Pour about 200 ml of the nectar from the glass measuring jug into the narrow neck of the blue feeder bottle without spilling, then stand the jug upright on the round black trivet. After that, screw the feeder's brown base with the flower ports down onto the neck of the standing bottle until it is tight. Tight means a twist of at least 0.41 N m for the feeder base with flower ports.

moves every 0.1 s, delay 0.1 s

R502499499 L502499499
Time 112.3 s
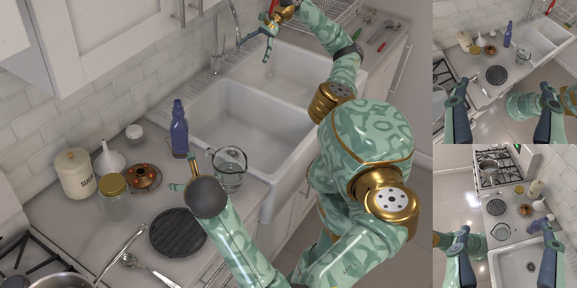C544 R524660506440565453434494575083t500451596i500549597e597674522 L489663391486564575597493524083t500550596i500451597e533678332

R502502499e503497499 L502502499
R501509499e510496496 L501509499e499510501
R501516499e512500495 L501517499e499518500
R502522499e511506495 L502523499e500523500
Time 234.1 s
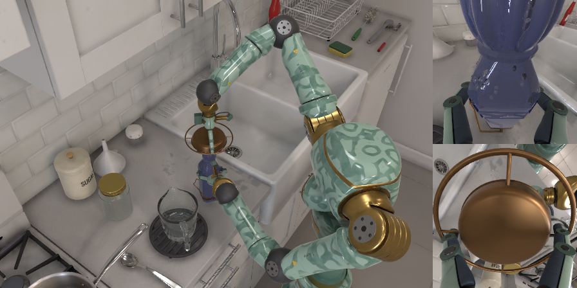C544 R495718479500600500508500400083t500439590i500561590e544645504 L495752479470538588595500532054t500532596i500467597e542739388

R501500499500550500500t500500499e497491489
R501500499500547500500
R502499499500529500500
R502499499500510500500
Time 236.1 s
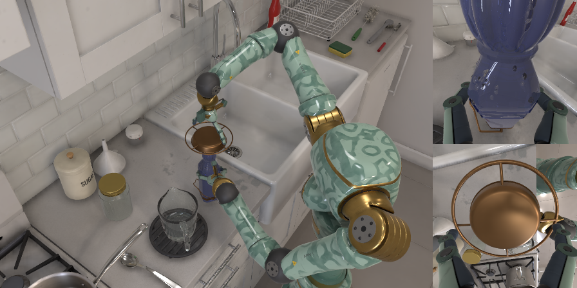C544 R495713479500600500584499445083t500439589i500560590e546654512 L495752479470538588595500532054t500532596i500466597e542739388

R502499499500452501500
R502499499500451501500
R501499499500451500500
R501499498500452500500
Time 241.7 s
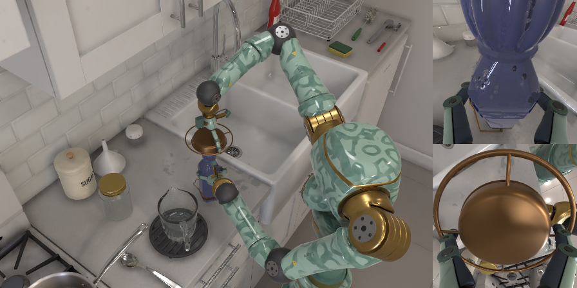C544 R495719479500600500534500406083t500439589i500560590e544653511 L495752479470538588595500532054t500532596i500467597e542739388

R501499499500550500500
R502499499500550500500
R502499499500549500500
R501500499500546500500
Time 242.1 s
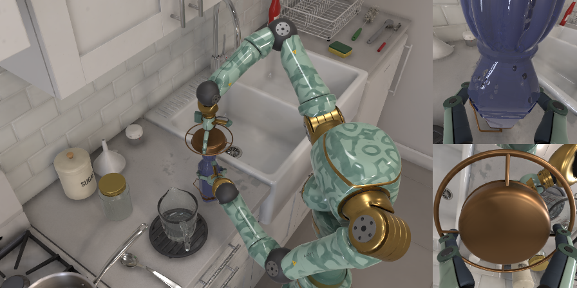C544 R495719479500600500461500408083t500439589i500560590e544647507 L495752479471538588595500532054t500532596i500467597e542739388

R501499499500529500500
R502499499500511500500
Rt500501501
R502499499500500500500 L502499499500500500500
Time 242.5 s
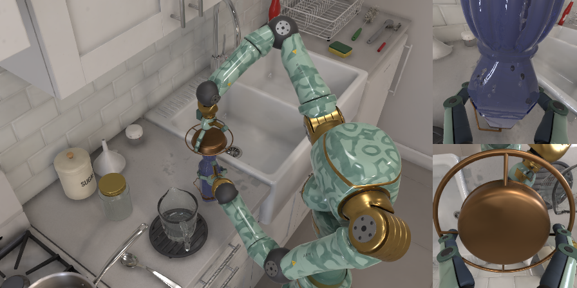C544 R495720479500600500440500420083t500439589i500560590e544645505 L495751479472538588595500530054t500532596i500467597e541739388

hold
R501499499 L501499499t500462487i500551468
Ri500501500
hold
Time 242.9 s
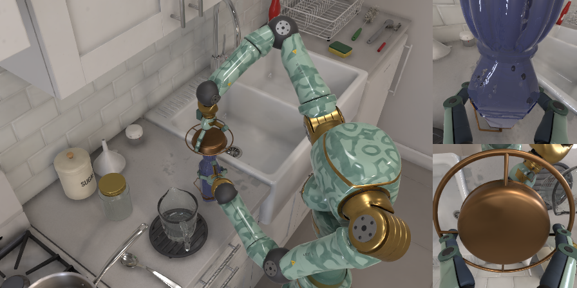C544 R495719479500600500441500419083t500439589i500560590e544645505 L495751479473538589596500529054t500532596i500467597e541738388

hold
Rt500502501
hold
hold
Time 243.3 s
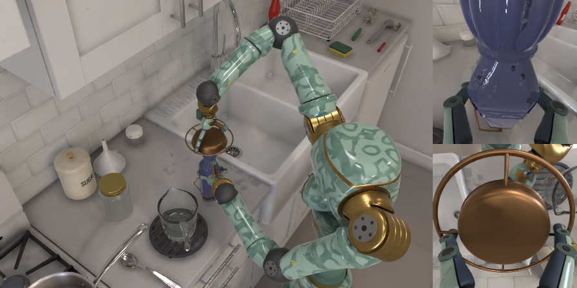C544 R495719479500600500441500419083t500439590i500561590e544645505 L495751480473538589596500529054t500532596i500467597e541738388

R501499499500504500500
R501499499500507501500
R502499499501509501500i500499500
R502499499500509500500
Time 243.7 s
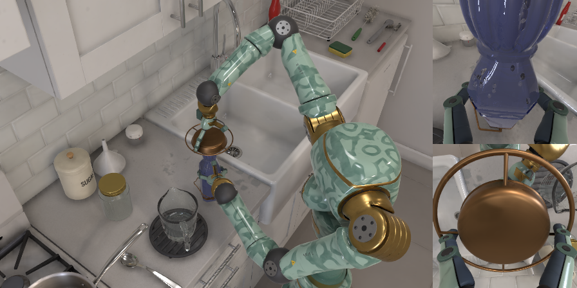C544 R495719479500600501436500423083t500439589i500560590e544645504 L495751480474538589596500529054t500532596i500467597e540738387

R501499499500508500500
hold
hold
hold
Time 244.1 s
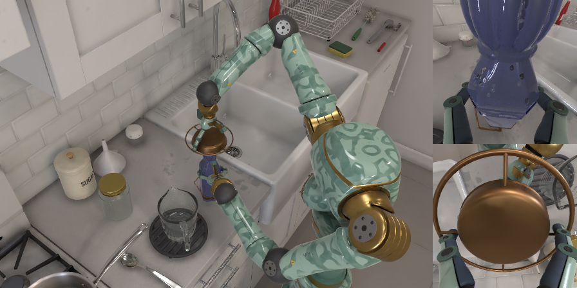C544 R495719479500600501433500426083t500439589i500560590e544644504 L495751479474538589596500528054t500532596i500467597e540738387

hold
Ri500501500
hold
hold
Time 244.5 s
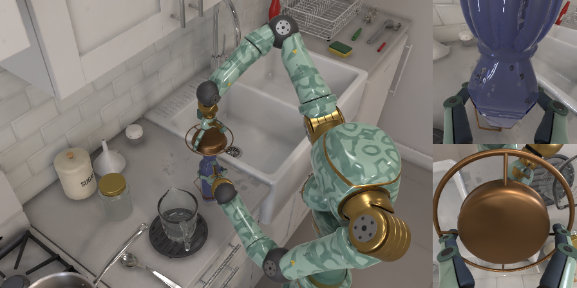C544 R495719479500600501433500426083t500439589i500560590e544644504 L495751480474538589596500528054t500532596i500467597e540738387

hold
hold
R501499499500499500500
R501496499500495500500
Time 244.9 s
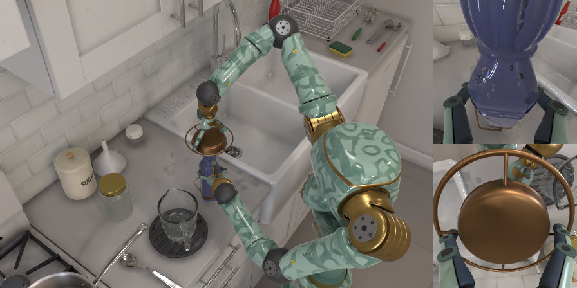C544 R495719479500600501435500424083t500439589i500561590e544644504 L495751480474538589596500528054t500532596i500467597e540738387

R502487499500494500500t500501502
R502478500500493501500t500501501
R502471505501494502500i500500499
R501468513503496503500t500499499
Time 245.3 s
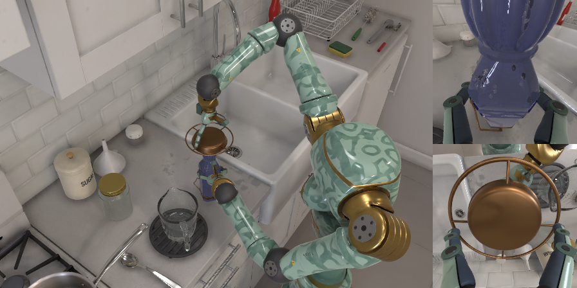C544 R495711480499600501443500418083t500441591i500560590e548643505 L495751480472538588595500530054t500532596i500467597e541738388

R501474525506494506500
R501482537508491509500t500499499
R501486542509491510500
R501487541509491510500
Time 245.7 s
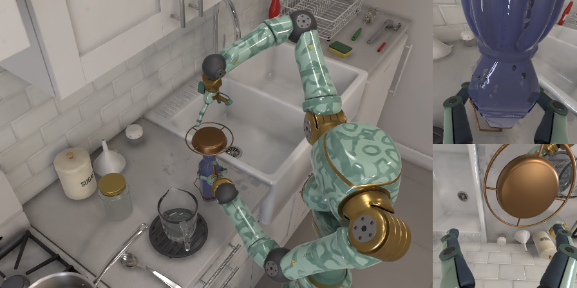C544 R494702496486598510453503412083t500440590i500560590e559644510 L495752480472538588595500530054t500532596i500467597e541739388

R501489536508491509500
R501490530507493507500
R501492523506495505500
R501494515504496504500
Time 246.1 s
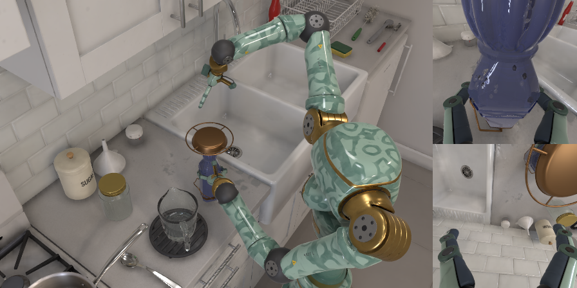C544 R494698510474595518462507408083t500440590i500560590e567646513 L495752480472538588595500530054t500532596i500467597e541739388

R501496507
hold
hold
hold
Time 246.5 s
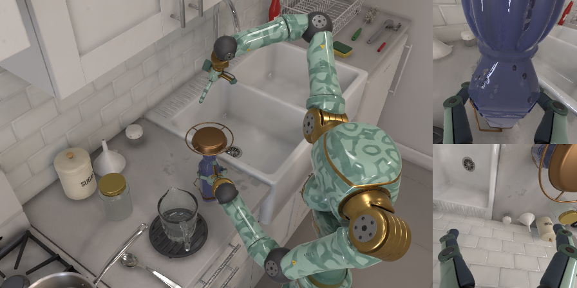C544 R494697512472594519464508407083t500440590i500560590e568647513 L495752479472538588595500530054t500532596i500467597e541738388

Lt500479497i500532491
Lt500501500i500500501
Lt500502500i500498500
Lt500504500i500496500
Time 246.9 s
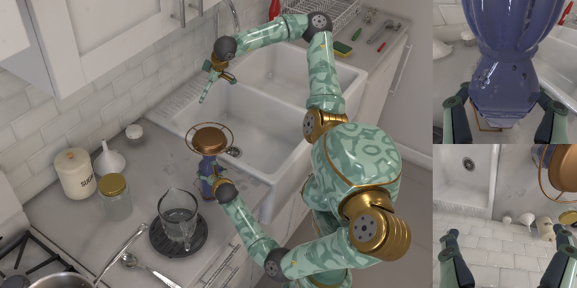C544 R494697512472594519464508407083t500440590i500560590e568647513 L495751479472538588595500530059t500534596i500465597e541738388

Lt500510500i500491500
Lt500515500i500486500
Lt500510500i500491500
Li500497500
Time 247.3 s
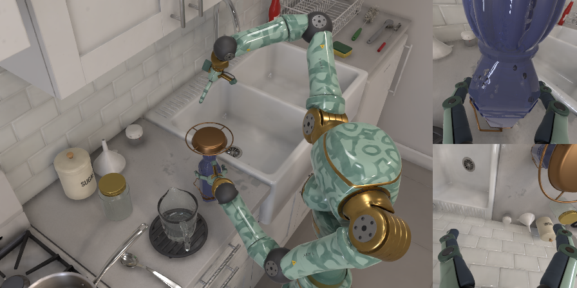C544 R494697512472594519464508407083t500440590i500560590e568647513 L495751479472538588595500530083t500548596i500452597e541738388

Li500501500
hold
hold
hold
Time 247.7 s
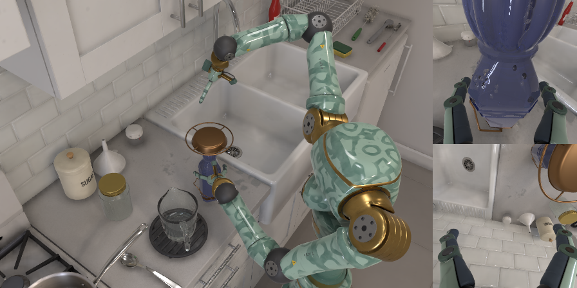C544 R494697512472594519464508407083t500440590i500560590e568647513 L495751479472538588595500530083t500548596i500453597e541738388

L503497492
L506494485t500499500
R502499499 L509492477
L512489470
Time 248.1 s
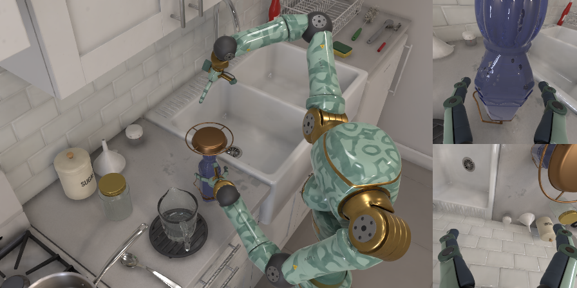C544 R494697512472594519464508407083t500440590i500560590e568647513 L497750474472538588595500530083t500547596i500453597e542740382

L517484465
L520479463
L519478466
L518479472
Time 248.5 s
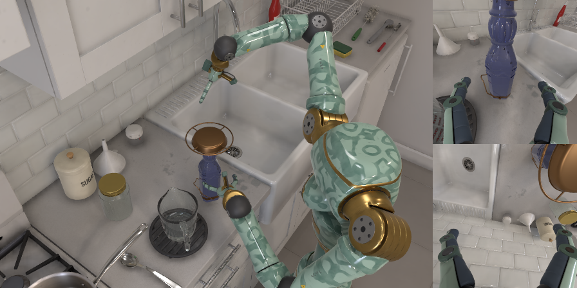C544 R494697512472594519464508407083t500440590i500560590e568647513 L504742459472538588595500531083t500547596i500453597e546743368

L514483479
L510488485
L506493492
hold
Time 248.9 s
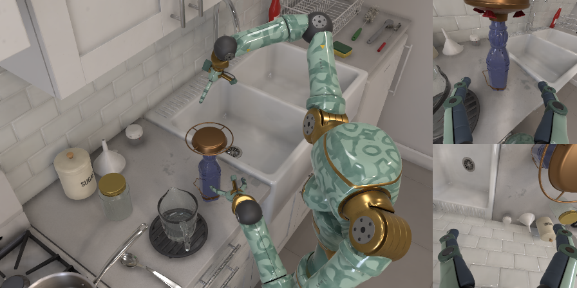C544 R494697512472594519464508407083t500440590i500560590e568647514 L508736452472538588595500531083t500547596i500453597e548743362

hold
hold
hold
hold
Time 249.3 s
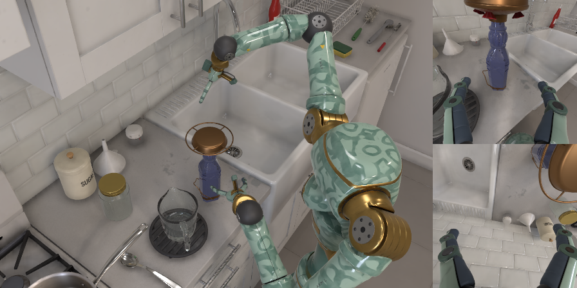C544 R494698512472594519464508407083t500440590i500560590e568647514 L509736452472538588595500530083t500547596i500453597e548743362

hold
hold
hold
hold
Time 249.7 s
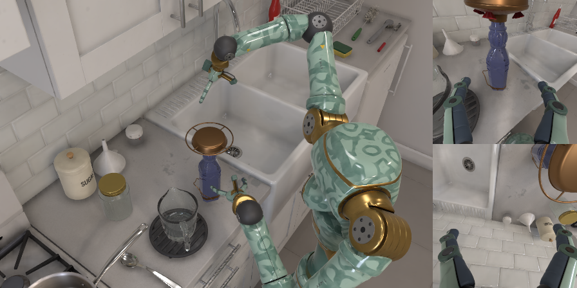C544 R494697512472594519464508407083t500440590i500560590e568647514 L509736452472538588595500530083t500547596i500453597e548743362

hold
hold
hold
hold
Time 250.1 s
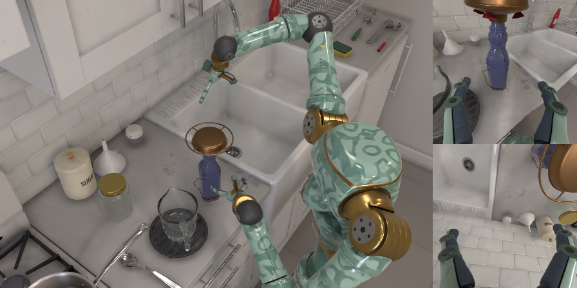C544 R494697512472594519464508407083t500440590i500560590e568647514 L509736452472538588595500530083t500547596i500453597e548743362

hold
hold
hold
hold
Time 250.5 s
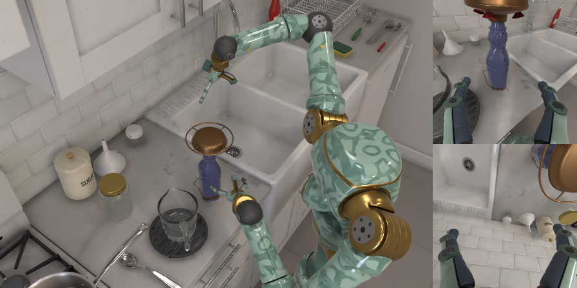C544 R494697512472594519464508407083t500440590i500560590e568647514 L509736452472538588595500530083t500547596i500453597e548743362

done
